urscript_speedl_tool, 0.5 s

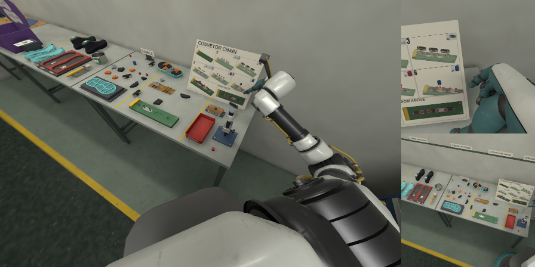R 256 404 551, -40 76 51, 78 -1 63, 51, tips 15 2 124, 15 92 126, 6 44 74, -10 40 66, -21 39 59. Base. Camera 601, 1 82 57, 100 -1 0

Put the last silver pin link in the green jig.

speedl(in_tool([-0.103, -0.069, 0.170, 0.18, 0.06, -0.18]), a=5)
rq_move(119)
set_thumb([0.000, 0.000, 0.000])
set_index([0.000, 0.000, 0.000])
set_middle([0.000, 0.000, 0.000])
set_ring([0.000, 0.000, 0.000])
set_little([0.000, 0.000, 0.000])
set_base([0.000, 0.000, 0.000])
